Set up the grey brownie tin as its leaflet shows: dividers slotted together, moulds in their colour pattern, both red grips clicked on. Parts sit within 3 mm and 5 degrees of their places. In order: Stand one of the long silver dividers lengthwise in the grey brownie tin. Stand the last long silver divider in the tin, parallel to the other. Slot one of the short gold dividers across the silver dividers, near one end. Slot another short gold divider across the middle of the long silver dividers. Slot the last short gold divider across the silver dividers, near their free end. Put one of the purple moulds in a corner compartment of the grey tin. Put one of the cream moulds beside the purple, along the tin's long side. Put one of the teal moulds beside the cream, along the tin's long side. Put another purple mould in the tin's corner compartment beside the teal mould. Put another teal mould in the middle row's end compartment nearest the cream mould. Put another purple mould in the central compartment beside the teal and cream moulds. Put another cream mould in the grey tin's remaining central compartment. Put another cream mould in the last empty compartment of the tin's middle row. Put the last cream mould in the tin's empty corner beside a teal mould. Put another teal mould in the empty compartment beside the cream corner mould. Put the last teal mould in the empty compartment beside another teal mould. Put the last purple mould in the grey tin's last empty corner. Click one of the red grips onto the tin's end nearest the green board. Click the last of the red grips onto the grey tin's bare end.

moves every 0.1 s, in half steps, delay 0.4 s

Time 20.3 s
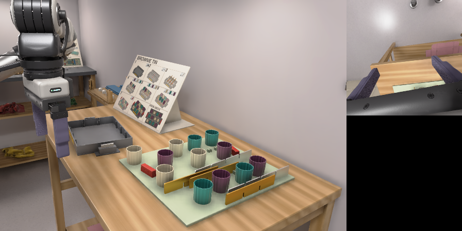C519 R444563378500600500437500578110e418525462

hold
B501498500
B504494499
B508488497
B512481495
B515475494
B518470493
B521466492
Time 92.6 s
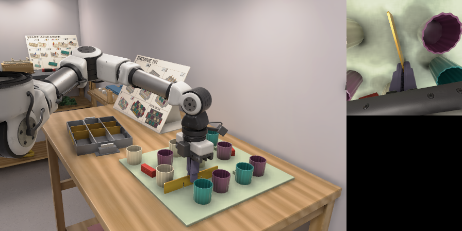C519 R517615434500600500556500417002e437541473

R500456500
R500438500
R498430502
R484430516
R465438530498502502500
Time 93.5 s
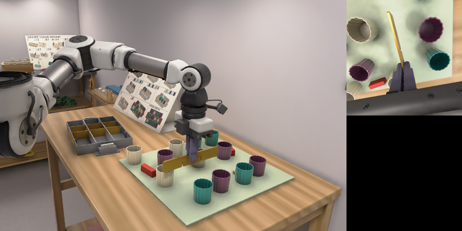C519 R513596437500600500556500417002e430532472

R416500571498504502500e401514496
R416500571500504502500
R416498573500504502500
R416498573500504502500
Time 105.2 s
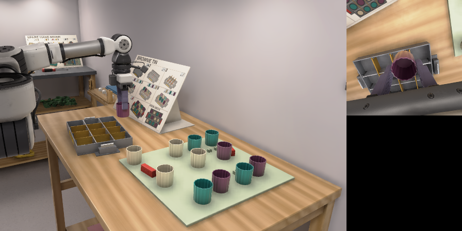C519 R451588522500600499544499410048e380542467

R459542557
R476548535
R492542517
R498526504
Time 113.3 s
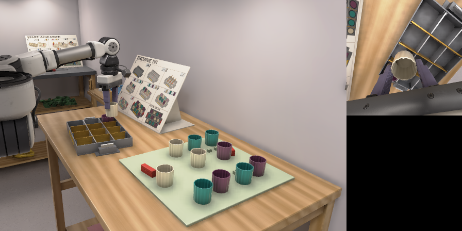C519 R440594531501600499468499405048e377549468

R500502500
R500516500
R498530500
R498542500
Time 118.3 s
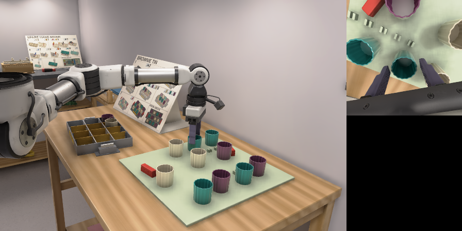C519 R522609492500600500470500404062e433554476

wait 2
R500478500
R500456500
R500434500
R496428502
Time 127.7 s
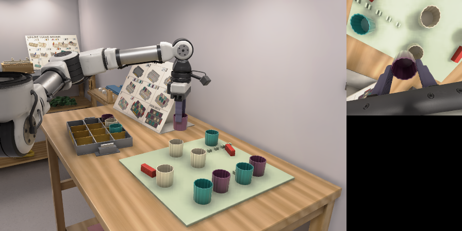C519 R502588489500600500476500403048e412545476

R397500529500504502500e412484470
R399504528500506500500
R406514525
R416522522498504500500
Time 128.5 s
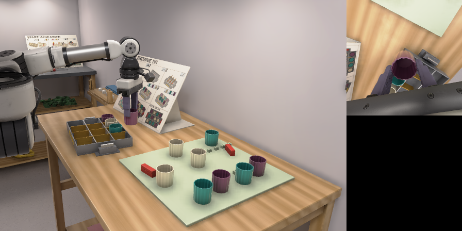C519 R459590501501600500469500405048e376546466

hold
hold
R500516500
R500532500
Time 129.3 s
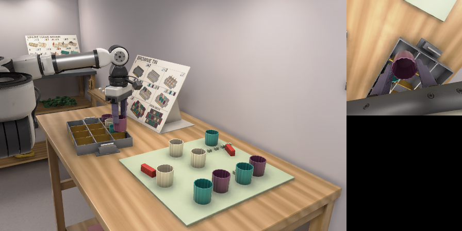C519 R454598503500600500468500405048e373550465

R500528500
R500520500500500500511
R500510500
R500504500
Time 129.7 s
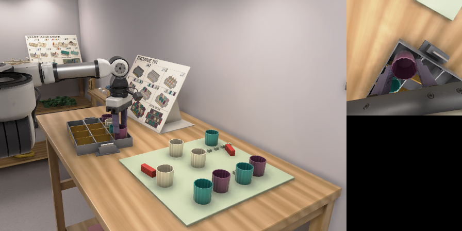C519 R454608503500600500468500405048e372555466

hold
hold
hold
R500476500
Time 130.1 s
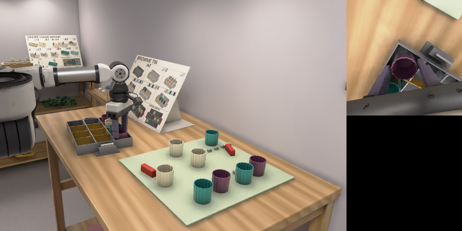C519 R454610503500600500468500405059e372556466

R506454501
R536442502500498496500
R571444501499496494500
R599462500499494494500
R611482503499492492503
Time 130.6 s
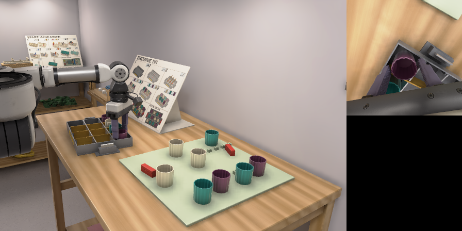C519 R454607503500600500468500405059e373554466

R617496502499492492500
R617500502499492492500
R617500502499492490500
R615500502499492490503
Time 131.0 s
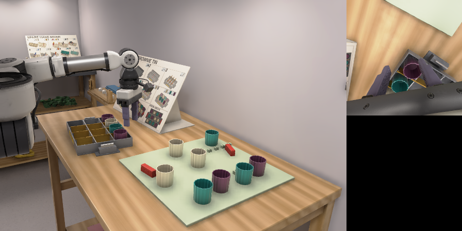C519 R470598503504600499471500404059e387550472

R615500502499492492500
R617500504501494492500
R617500504501494490500
R615500502499492490500
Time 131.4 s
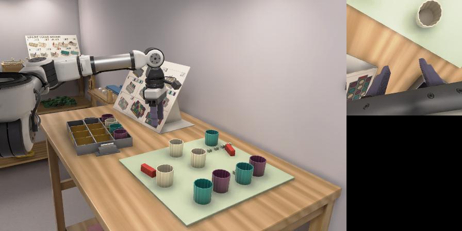C519 R494597504510599498477500403062e407550476

R609504503499492490500
R599512502499494492500
R573524503499496494500
R543530503502496496500
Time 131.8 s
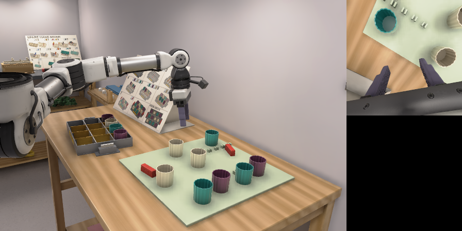C519 R519597504516599497482500402062e428551476

R517522504502498498500
hold
hold
hold
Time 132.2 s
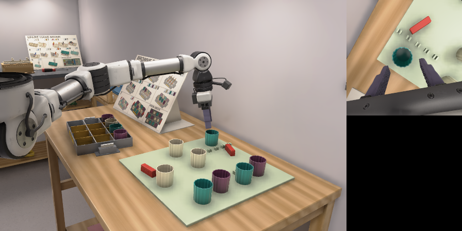C519 R537601504520598496486499401062e443554473

R500514500
R500530498
R498534500
R498526500500500500480
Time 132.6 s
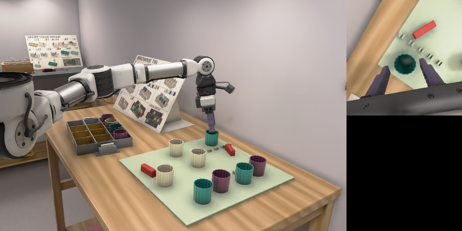C519 R539602505521598497487500401062e443554473

R500514500
hold
R500502500
hold
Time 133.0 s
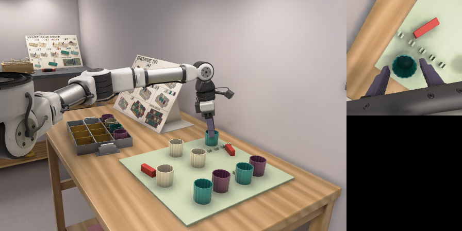C519 R539608505521598497487500401062e443557473

hold
hold
hold
R500480500
R500456500
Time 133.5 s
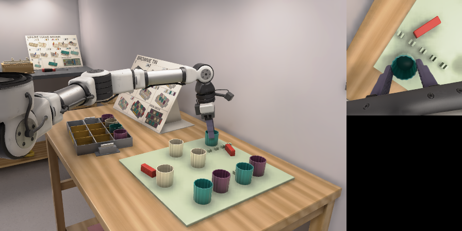C519 R539609505521598497487500401049e443558473

R500434500
R496426500
R477428507500498500500
R453440514
R426458523500496500500
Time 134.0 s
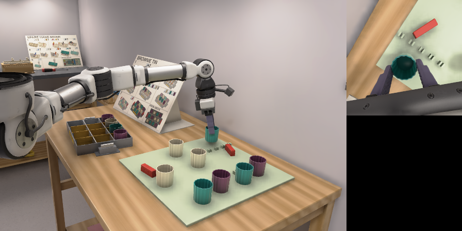C519 R538601505521598497487500401049e443554473

R407478527498496500500
R395492531498496500500
R393498529498496500500e402514510
R393500529500494500500e406512505
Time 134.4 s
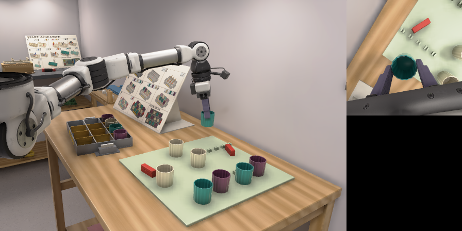C519 R529588507521598498488500401049e435547474

R391502531500494502500
R391502531498494502500
R391500531498496500500
R391500531500496500500
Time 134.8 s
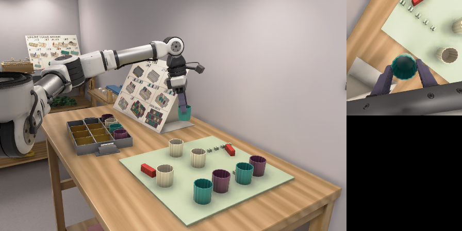C519 R507587514522598499492500400049e415549477

R391500531500494500500
R393500531
R393500531498496500500
R391500531498494502500
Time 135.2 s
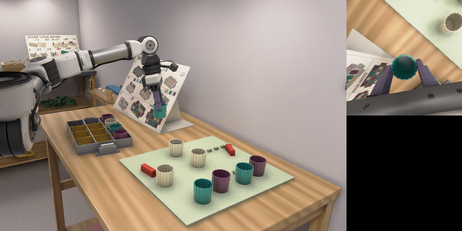C519 R483587520521598499496500400049e396550474

R391500531500494502500
R391500531500494500500
R391500531500494500500
R393500531
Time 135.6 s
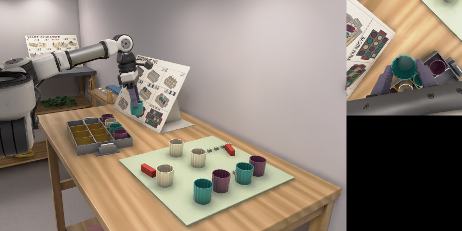C519 R460587527521598499500499400049e382551470

R395502531500496502500
R401512528500494500500
R412522525
R440532517500498502500
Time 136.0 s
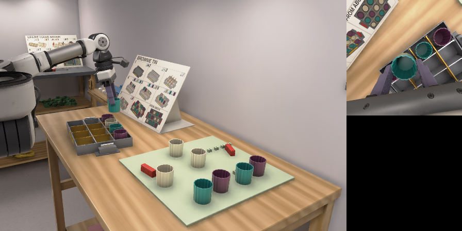C519 R437588533521598500503500400049e371552465

R469534508500498502500
R488524503
hold
hold
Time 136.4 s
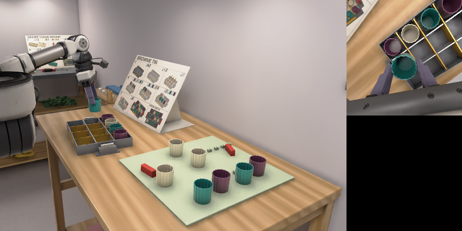C519 R419592539521598501506500400049e365554461

hold
R502514498
R502532498
R502544498500500502500
R502548498
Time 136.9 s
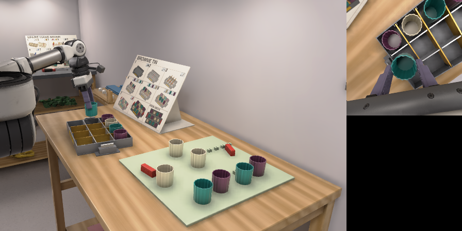C519 R418595539521598501507500400049e364556461

R500544500
R500538500
R500530500
R500522500500500500510
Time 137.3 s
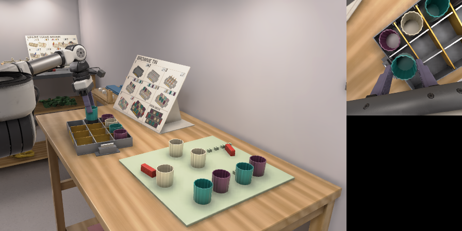C519 R418602539520598501507500400049e363559460

hold
hold
hold
hold
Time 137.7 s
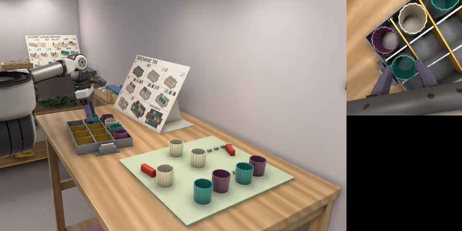C519 R418609539520598501507500400049e363563460

hold
hold
hold
R500478500
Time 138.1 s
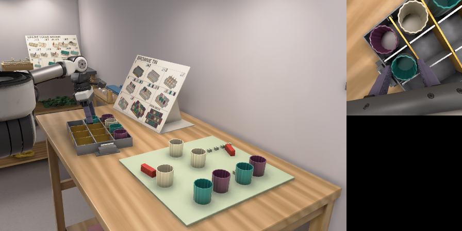C519 R418610539520598501507500400059e363563460

R503456496
R522440479500502500500
R543440458500504502500
R563458440500506504500
R576480428500506504500e500496500
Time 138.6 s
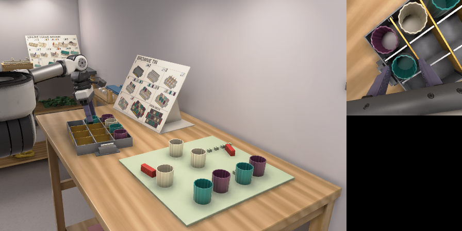C519 R419606538520598501507500400059e363561460

R581496424500506502500e502502502
R581500424500506502500e509500507
R581500424500506504500e515492510
R581500424498506504500e520492514
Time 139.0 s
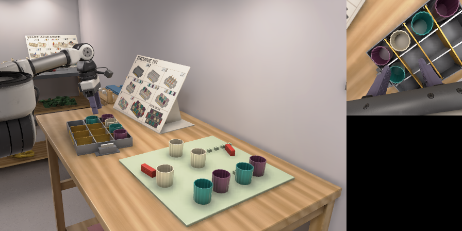C519 R431597527518598501503501400059e362556459

R581502424498506504500
R582500426500506502503
R581502424500506502500
R579500424498506504500
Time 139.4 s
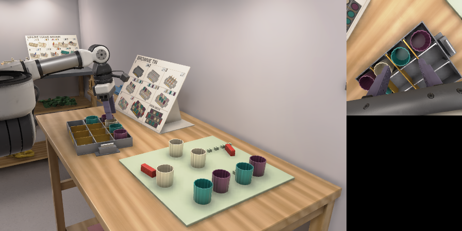C519 R448597511515599501499502400059e365555461

R579500424498508504500
R579500424500508504500
R579500424500506502500
R581500424500506502500
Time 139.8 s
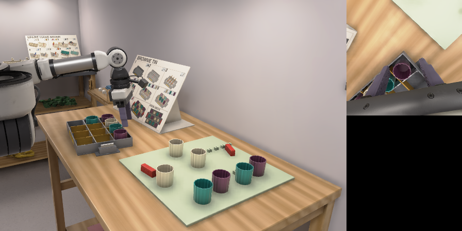C519 R465597495512599501495502400062e374553466

R581500424498506504500
R581500424498506504500
R579500424500506504500
R579500424500506502500
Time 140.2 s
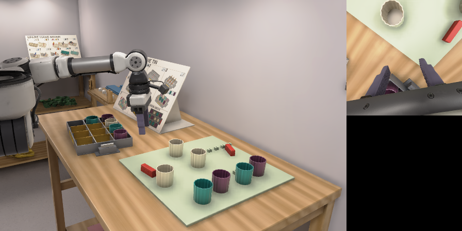C519 R482597478510600501490502401062e388549472

R580500426500506502500
R582500426498506504500
R581500424498506504500
R579500424500506502500
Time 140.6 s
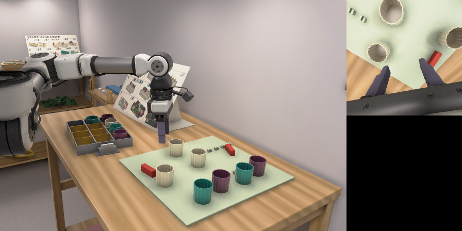C519 R499597462506600501485502401062e407546476

R580502426500506502500
R580502426500506502503
R576510428500506502500
R567516437500506502500e585514472
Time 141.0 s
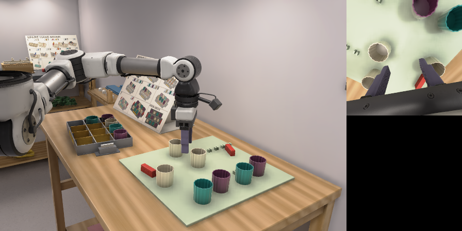C519 R517597446503600500481501402062e430543475

R547526456500504502500
R525530477
R509520491
hold
